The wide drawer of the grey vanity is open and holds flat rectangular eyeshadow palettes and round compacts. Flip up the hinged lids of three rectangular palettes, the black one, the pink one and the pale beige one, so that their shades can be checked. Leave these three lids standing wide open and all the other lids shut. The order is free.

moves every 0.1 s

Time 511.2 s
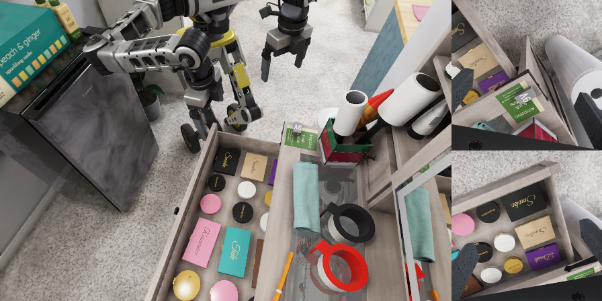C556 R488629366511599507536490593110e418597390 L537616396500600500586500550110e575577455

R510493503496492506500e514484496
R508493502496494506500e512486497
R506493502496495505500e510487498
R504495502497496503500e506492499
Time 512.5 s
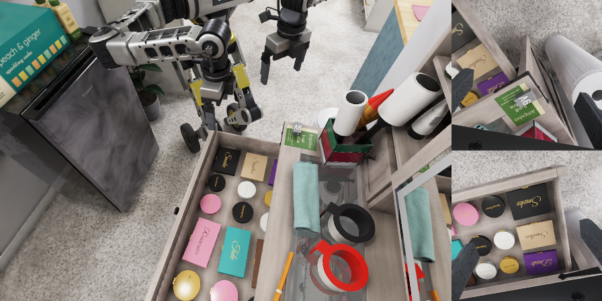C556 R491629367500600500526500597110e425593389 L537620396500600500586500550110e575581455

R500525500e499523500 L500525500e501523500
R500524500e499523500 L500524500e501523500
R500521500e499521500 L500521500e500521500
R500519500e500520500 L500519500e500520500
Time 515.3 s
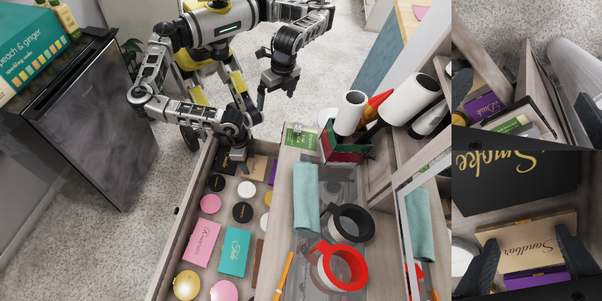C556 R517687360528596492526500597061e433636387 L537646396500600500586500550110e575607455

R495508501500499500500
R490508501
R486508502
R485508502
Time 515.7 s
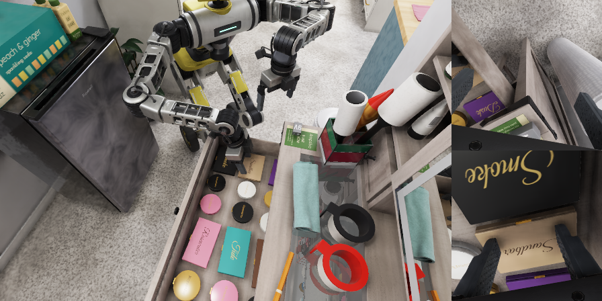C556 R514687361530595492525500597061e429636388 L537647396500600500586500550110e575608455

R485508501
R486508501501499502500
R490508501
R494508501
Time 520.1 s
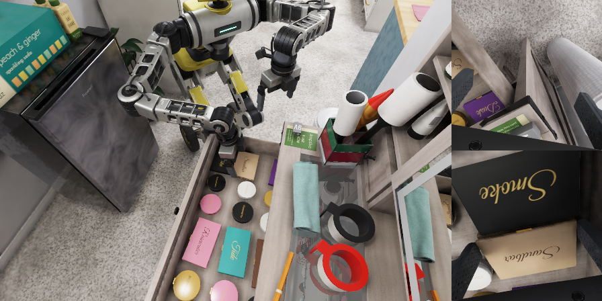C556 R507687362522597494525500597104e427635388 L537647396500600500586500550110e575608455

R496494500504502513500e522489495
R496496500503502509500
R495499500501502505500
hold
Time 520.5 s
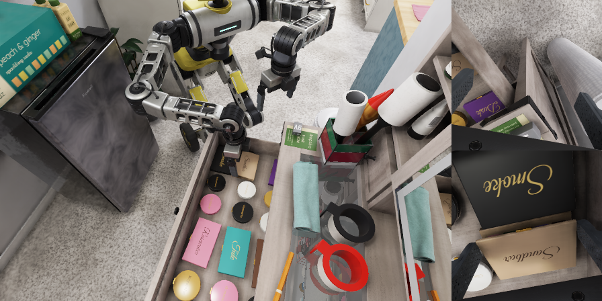C556 R507684362512599497525500597104e433632387 L537647396500600500586500550110e575607455

hold
R498499499503502509500
R500496498505502516500
R502493498505501518500
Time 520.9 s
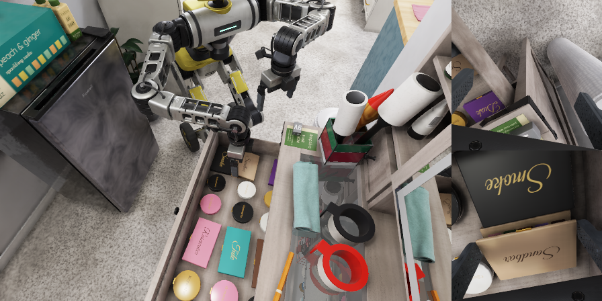C556 R508684362500600500526500597104e440631386 L537647396500600500586500550110e575607455

R503492498504501517500
R505493498504501517500
R505493499504500515514
R504496499503500509500
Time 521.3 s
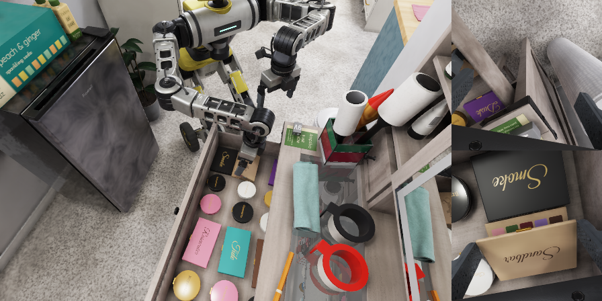C556 R510680361477597507527500596104e457627388 L537647396500600500586500550110e575607455

hold
R500500500500500501500
hold
hold
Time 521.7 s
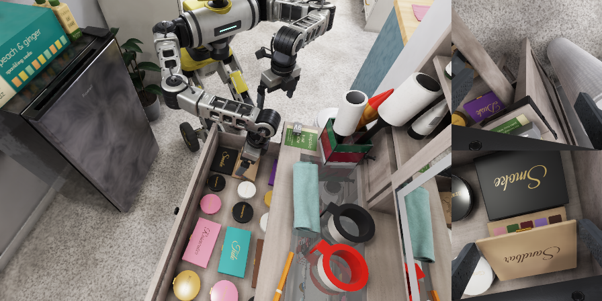C556 R510680361473596507527500596110e460627388 L537647396500600500586500550110e575607455

R499501500500500499500
R497502501498499493500
R493503502496499487500
R491502502496499485500
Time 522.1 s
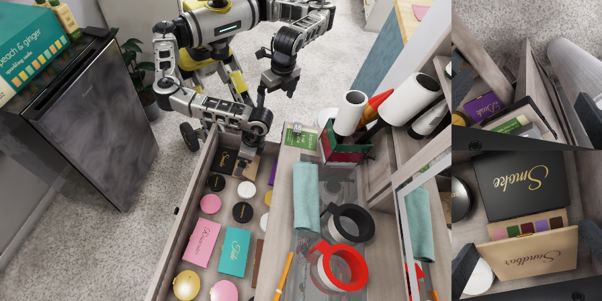C556 R509681361483598504526500597110e451628387 L537647396500600500586500550110e575607455

R492502502496499485500
R492502503496499484500
R491502503496500484500 L500500500
R492502502496500484500e460505506
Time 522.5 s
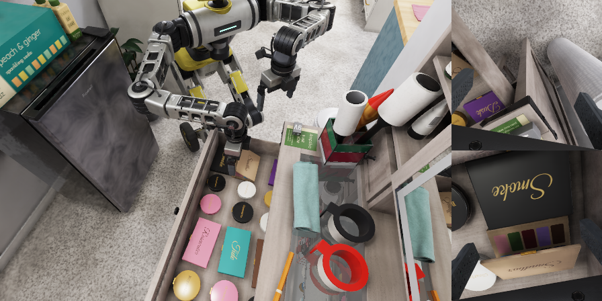C556 R505681362507600498525500597110e433631387 L537647396500600500586500550110e575607455

R493502502497499485466e465503507
R495504501497499488500
R499507500498500490500
R508506498499501493500
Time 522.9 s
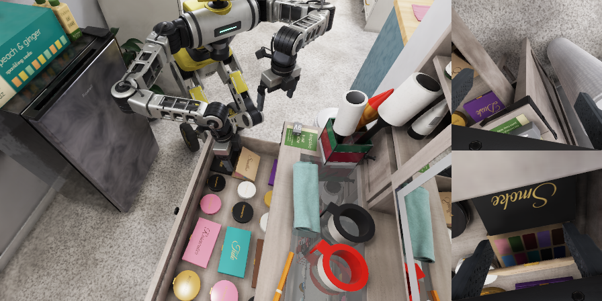C556 R503683363526596494524500597076e421633390 L537647396500600500586500550110e575608455

R517503496499501496500
R522502495499502497500
R522502495499502497500
R522501495499502497500
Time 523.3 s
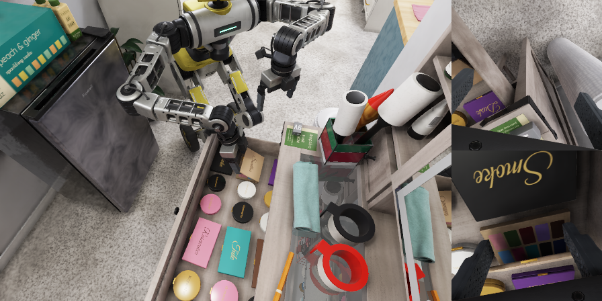C556 R511684361531595492527500596076e426635388 L537647396500600500586500550110e575608455

R521500494499502497500
R516498495499501497500
R511496497498500496500
R509492497498500495500
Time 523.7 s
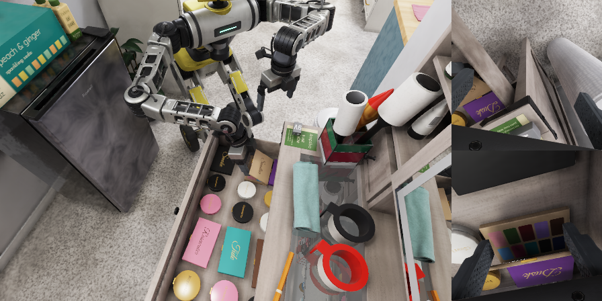C556 R519684359535593489528500596076e431635387 L537647396500600500586500550110e575608455

R509490497499500495500
R512487497498500495500
R515487496498500494500
R516488495498500493500
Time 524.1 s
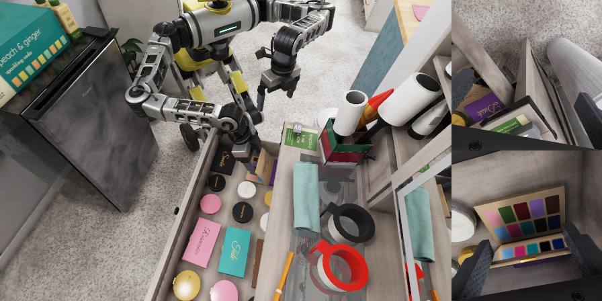C556 R524679357543590487529500596076e432635387 L537647396500600500586500550110e575608455

R515490495498500493500
R515493495498500494500
R515495495498500494500
R515498496498500493500
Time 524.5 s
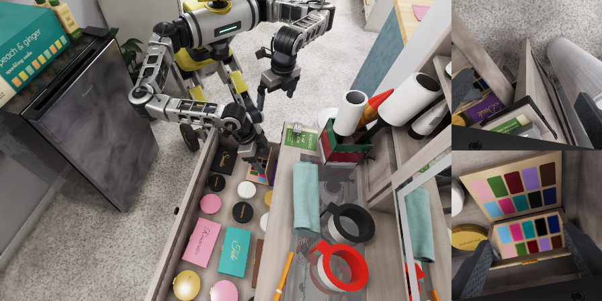C556 R530675355551585485528500596076e434636387 L537647396500600500586500550110e575608455

R515499495498500493500
R515501495498500493500
R515502496498500494500
R511503497498500495500
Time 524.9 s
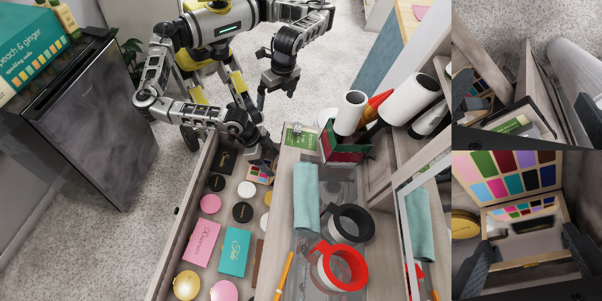C556 R537675353559579483528500596076e437638387 L537647396500600500586500550110e575608455

R507502498
R503501499499500498500
hold
R500500500
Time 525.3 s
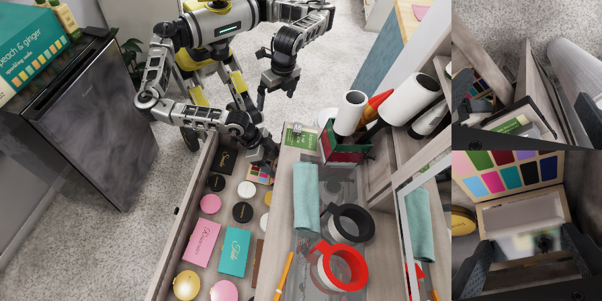C556 R539676353562576482528500596076e437640387 L537647396500600500586500550110e575608455

Re501495499
hold
hold
R488499503502500505500
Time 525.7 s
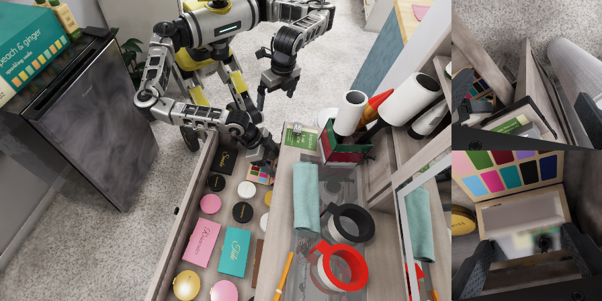C556 R539676353562576482528500596076e437638387 L537647396500600500586500550110e575607455

R477498506502499510460
R476496505497492512500
R479497503493484514500
R477496502491477516500
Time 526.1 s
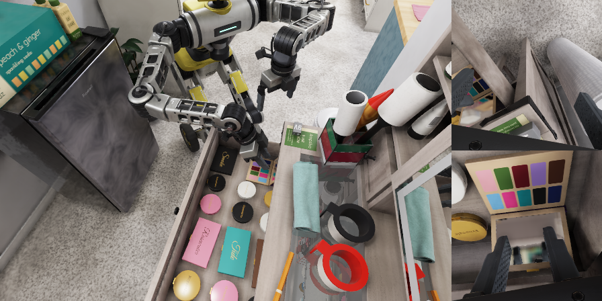C556 R529675355550585485516508598036e434634387 L537647396500600500586500550110e575607455

R474495502491472518500
R473496503491470518500
R473496503492469518500
R473495503494469517500
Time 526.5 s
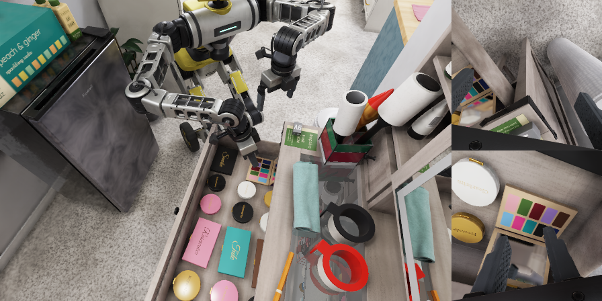C556 R518673356531595490469520593036e434630387 L537647396500600500586500550110e575607455

R473495503496468517500
R473495502498467517500e503487500 Le500499500
R473496503500467516500
R473495503501467515500
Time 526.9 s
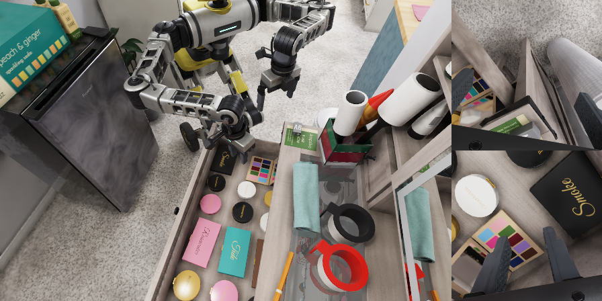C556 R506671357510599497425510566036e434625387 L537647396500600500586500550110e575607455

R474496503503468514500
R477496502504471512500
R481496502504476510500
R489498501502486506500
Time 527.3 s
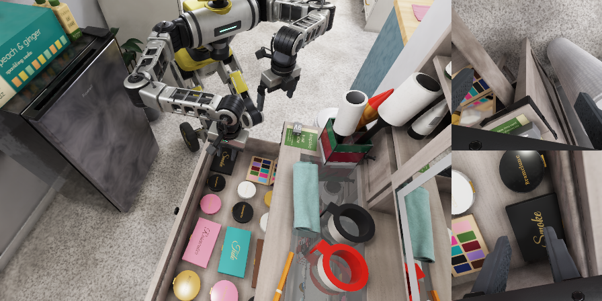C556 R496669358492600502404492528036e435623387 L537647396500600500586500550110e575607455

hold
hold
R500500500
R500502501
R502512508500501500500
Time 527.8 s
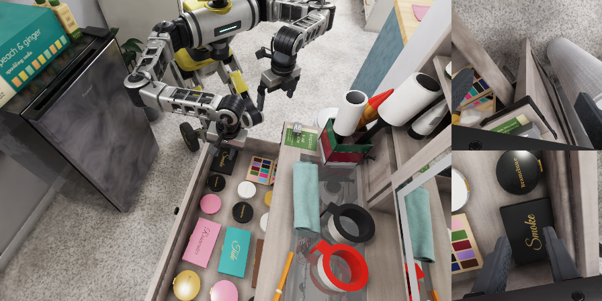C556 R495669358490599502403490524036e435623387 L537647396500600500586500550110e575607455

R503523515e496506500
R503528518500502500500
R503528517500502500500
R502527510
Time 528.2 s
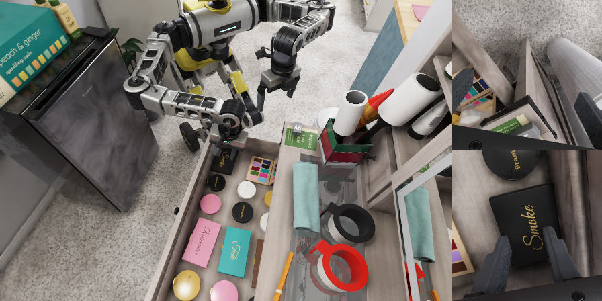C556 R496680365490599502404490526036e433627387 L537647396500600500586500550110e575607455

R501523503
R500515501
R500508500
R500505500
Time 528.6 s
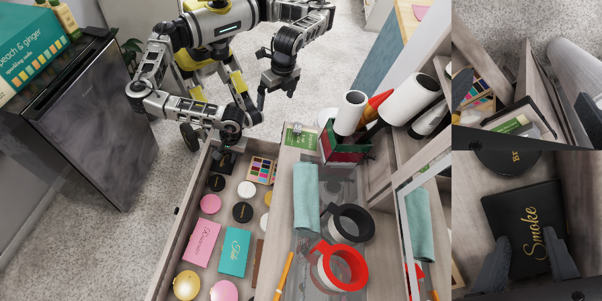C556 R496687366490599503404490526036e433630387 L537647396500600500586500550110e575607455

R501504500
R504504499
R507504498
R508503498
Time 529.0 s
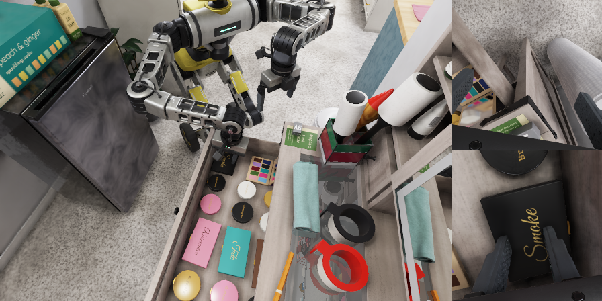C556 R498687365490600502404490526036e435631387 L537647396500600500586500550110e575607455

R508503498
R509503498
R509503498
hold
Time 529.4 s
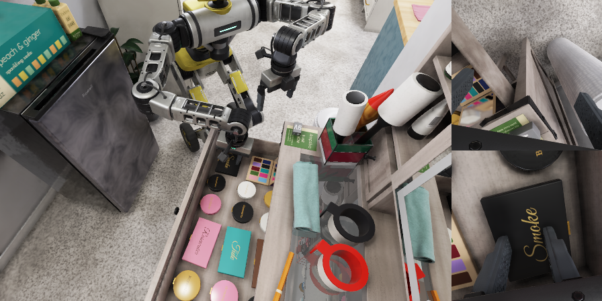C556 R501687364490600502404490526036e438631386 L537647396500600500586500550110e575607455

hold
R500503500
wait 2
R500498500
R500494500
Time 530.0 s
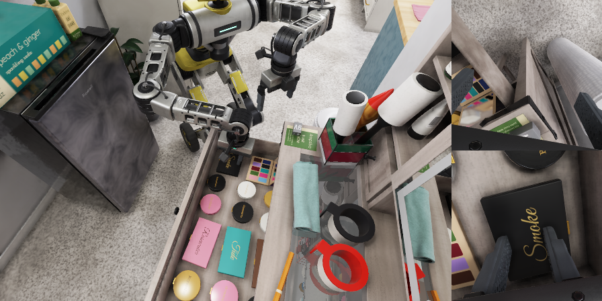C556 R502687364490599503404490526036e439631386 L537647396500600500586500550110e575607455

R499494501499501497500
R498497503498501495500
R497500504498501494500
R498500504499501494540
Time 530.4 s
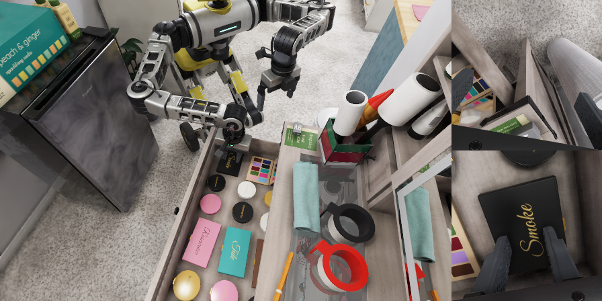C556 R501686366498600500404498528037e434631387 L537647396500600500586500550110e575607455

R499500502499501496540
R500500501500501498536
R500501500500500500500
hold
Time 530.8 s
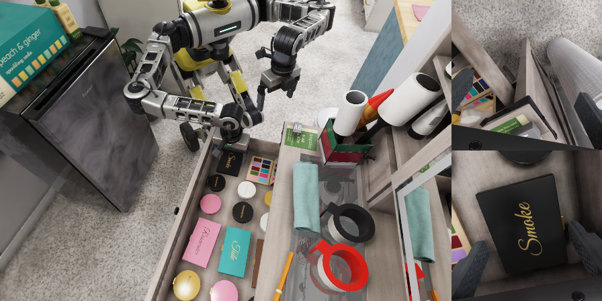C556 R501686366500600500404500528087e432631387 L537647396500600500586500550110e575607455

R500504500
R500507500
R500507500
R500505500
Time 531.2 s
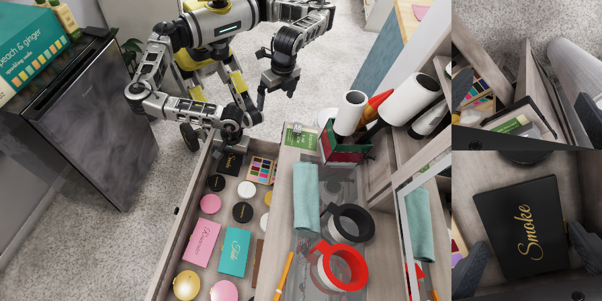C556 R501688366500600500404500528087e432632387 L537647396500600500586500550110e575607455

R500503500
hold
hold
R500500500500500500483
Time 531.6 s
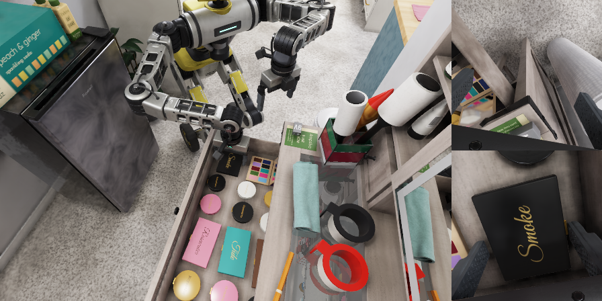C556 R501689366500600500404500528086e432632387 L537647396500600500586500550110e575607455

hold
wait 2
R500500500500501500500
R499500500501506500500
R499500500501512501500
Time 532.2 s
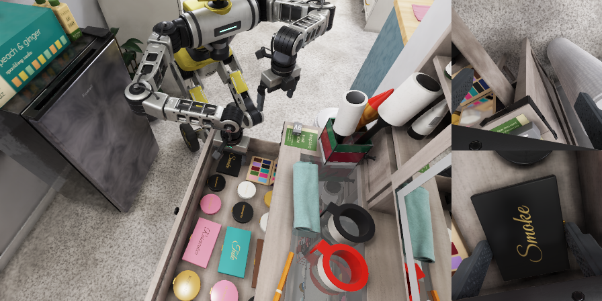C556 R501689366500600500405500530079e432632387 L537647396500600500586500550110e575607455

R498499500501515502500
R498499500501515503500e504495499
R498499500502515502500
R499499500501513502500
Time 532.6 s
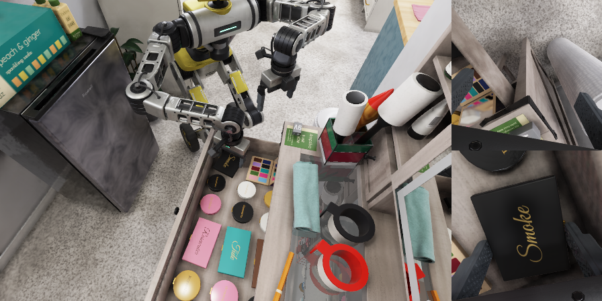C556 R500688366497600502415496552079e433631387 L537647396500600500586500550110e575607455

R498500501501508501500
R497500501
R495500501
R496500501501500501500
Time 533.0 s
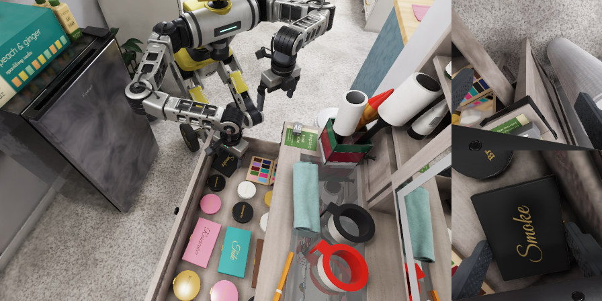C556 R499688366496600503419495558079e432631387 L537647396500600500586500550110e575607455

R497499501502501504500
R497498501505501507500
R497497500507501510500
R497496500507501510500
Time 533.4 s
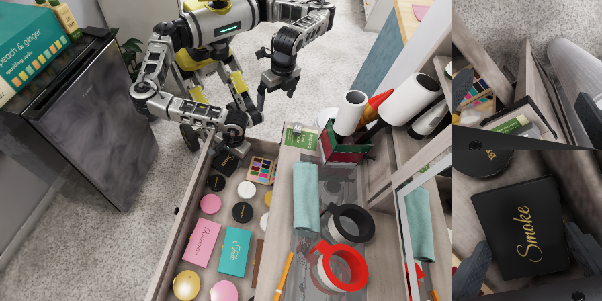C556 R499687366489599509419486557079e437631386 L537647396500600500586500550110e575607455

R497498500504501507500
R497499501502501504500
R497500501
hold
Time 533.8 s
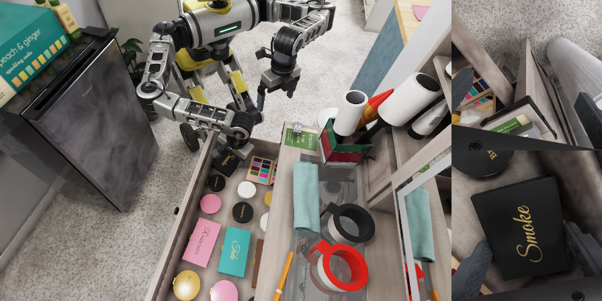C556 R499687366484598512420480556079e441631386 L537647396500600500586500550110e575607455

R497500500501501502500
R498499500504498507500
R499497500507495513500
R500496500508493516500e539492502
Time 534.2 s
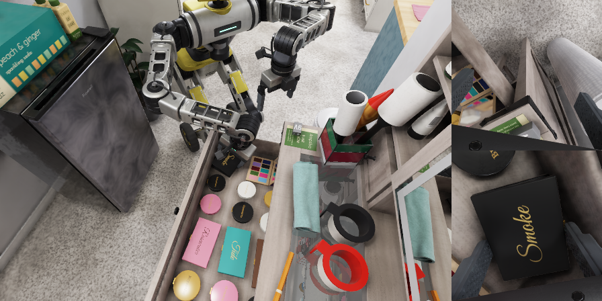C556 R499686366474595516420469552079e448630386 L537647396500600500586500550110e575607455

R501496500509492516500e541487505
R502496499509492516500e544488508 Le500499500
R502496499508492515500e545494511
R502497499507493513500e539498514
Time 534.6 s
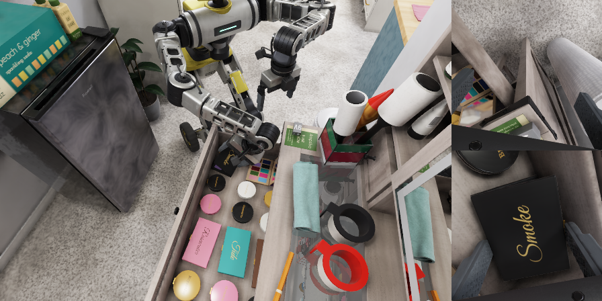C556 R500684366453585523425448540079e466626390 L537647396500600500586500550110e575607455

R502498500506494511500e538496516
R502497500506494509500e536496517
R502498499
R502499499501498501514
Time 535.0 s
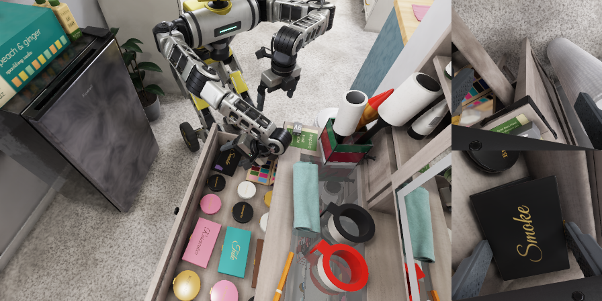C556 R500682366438575525431433528079e479625396 L537647396500600500586500550110e575607455

R500500499500500500508
R500500500500500500500
hold
R500501500499500499500
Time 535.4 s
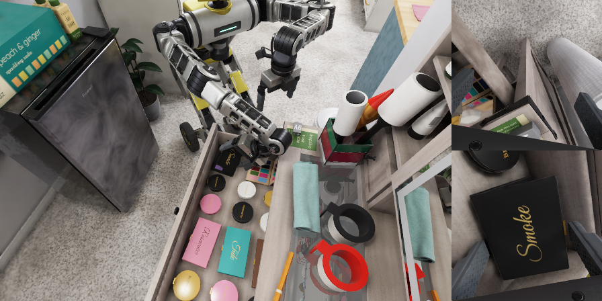C556 R500682366438574525431433528087e480625396 L537647396500600500586500550110e575607455

R498503499497500493500e483484491
R497505500495500487500
R496506500493500484500
R498506500493500483500
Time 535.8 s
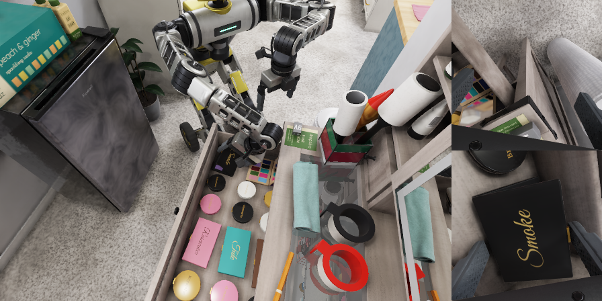C556 R499684366451585520421447532087e467617391 L537647396500600500586500550110e575607455

R498506500493500484500
R499506500493500484497
R500506499494500483497
R501506498494501483500
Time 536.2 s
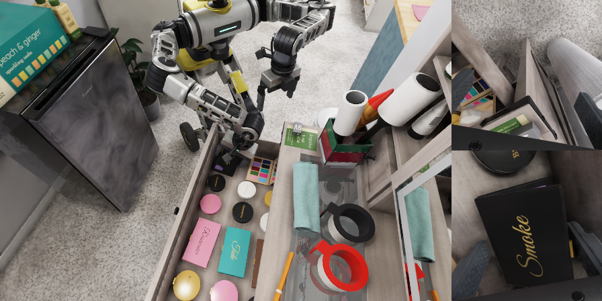C556 R499687365474596510411472536084e451612388 L537647396500600500586500550110e575607455

R501507498493501484500e468494500
R502506498494500485488
R503503498496500490500
R505501498499500496483
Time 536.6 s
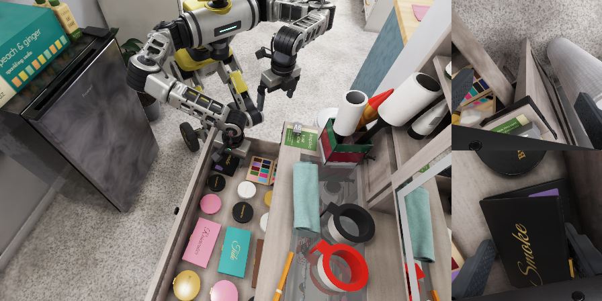C556 R499689365493600503408493538072e439611388 L537647396500600500586500550110e575607455

R505500498
R505501498500500500490
R506499497
R507499497499500499487
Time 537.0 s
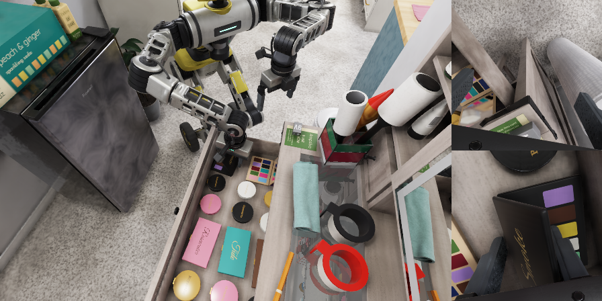C556 R502689364496600502408495538045e441611388 L537647396500600500586500550110e575607455

R508500497
R508500496499500499486
R508500497499500497500
R507500497499500496500
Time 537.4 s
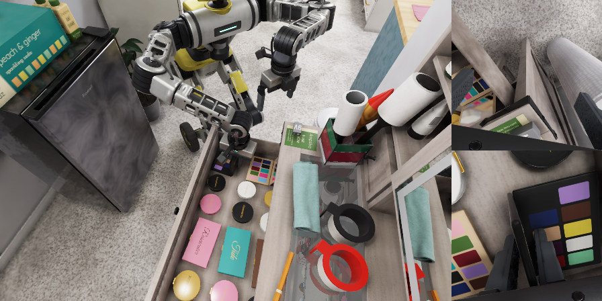C556 R506689362498600501407498538018e443612388 L537647396500600500586500550110e575607455

R505500498
hold
hold
R499500500500500500482
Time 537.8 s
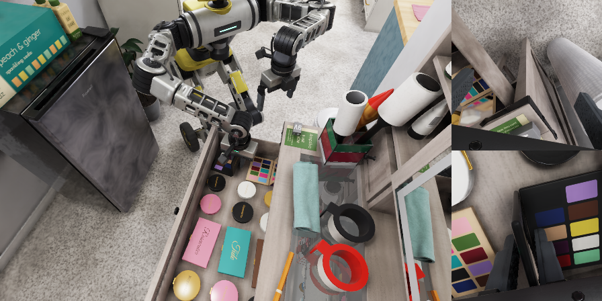C556 R507689362500600500407500538018e443612388 L537647396500600500586500550110e575607455

hold
hold
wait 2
R500499500
R500498500500499501500
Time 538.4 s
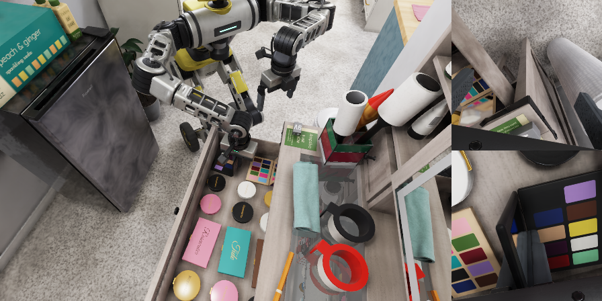C556 R507689362500600500407500538004e443612388 L537647396500600500586500550110e575607455

R500498501502497505500
R500499502503496509500
R500501503504495511500
R500501502504494512500
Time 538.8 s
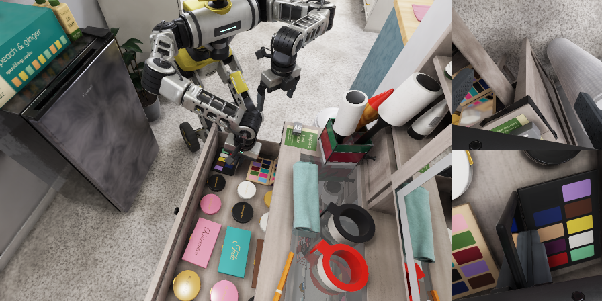C556 R507689362487599505406486531004e450613388 L537647396500600500586500550110e575607455

R500501502504494512500
R499500502503495511520
R499500501502497507500
R500500501
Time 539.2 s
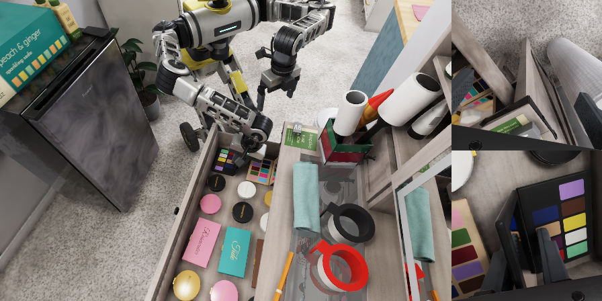C556 R507689363473596507407472525024e459615389 L537647396500600500586500550110e575607455

hold
hold
hold
R503487499e503492502
R507473498e506486504
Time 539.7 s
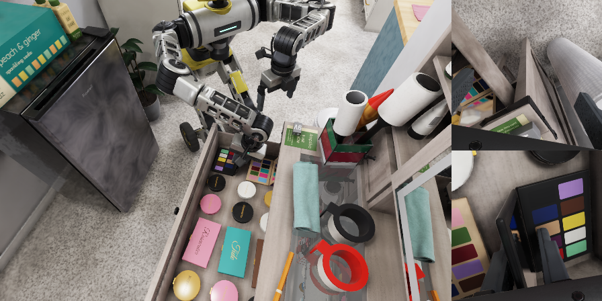C556 R507687363473596507407472525024e459613389 L537647396500600500586500550110e575607455

R511460497e509483506
R511455495499500500512e510483507
R503459486494499501500e504482507
R491468476489499501500e495481505
